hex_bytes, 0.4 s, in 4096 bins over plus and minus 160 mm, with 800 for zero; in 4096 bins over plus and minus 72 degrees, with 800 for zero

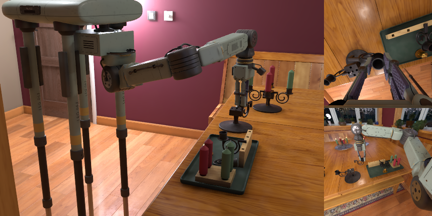R 327 382 1303, 2 100 -1, -64 1 -77, 28. Base. Camera 1324, 0 30 95, 100 0 0

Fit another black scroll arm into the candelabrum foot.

84B6597AB7FE7F24C2E1A800800800
